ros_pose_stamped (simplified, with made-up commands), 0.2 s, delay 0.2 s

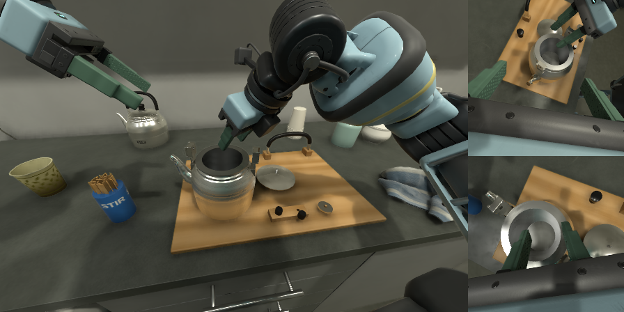R 474 -100 184, 49 26 -83, 48 -87 1, 46. L 491 62 291, 4 -71 -70, -100 -7 0, 110. Base. Head -15 34. Camera 178 -22 347, 80 -21 -56, -26 -97 0
right_pose: {position: {x: 0.4740, y: -0.0998, z: 0.1836}, orientation: {x: -0.925, y: -0.241, z: -0.285, w: 0.068}}
right_gripper: {position: 0.0455}
left_pose: {position: {x: 0.4914, y: 0.0617, z: 0.2909}, orientation: {x: 0.674, y: -0.630, z: 0.280, w: 0.265}}
left_gripper: {position: 0.1100}
base: {forward: 0.0000, left: 0.0000, turn_left: 0.000}
head: {pan: -0.263, tilt: 0.596}

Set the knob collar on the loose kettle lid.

right_pose: {position: {x: 0.4897, y: -0.1960, z: 0.1708}, orientation: {x: -0.942, y: -0.158, z: -0.294, w: 0.044}}
right_gripper: {position: 0.0205}
left_pose: {position: {x: 0.4915, y: 0.0611, z: 0.2909}, orientation: {x: 0.674, y: -0.630, z: 0.280, w: 0.265}}
head: {pan: -0.262, tilt: 0.594}
